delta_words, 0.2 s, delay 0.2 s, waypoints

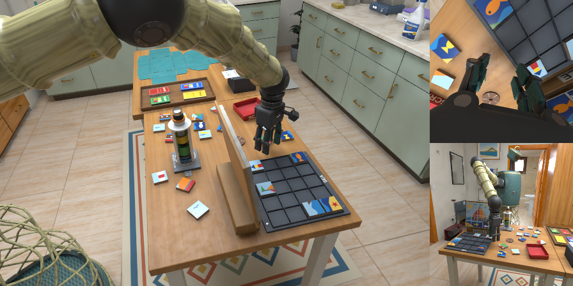R 143 595 716, -1 100 0, -67 -1 -74, 55. Base. Camera 653, -4 63 77, 100 6 0

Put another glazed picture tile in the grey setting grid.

R right 6 down 12 away 64 ccw 13 B500500500
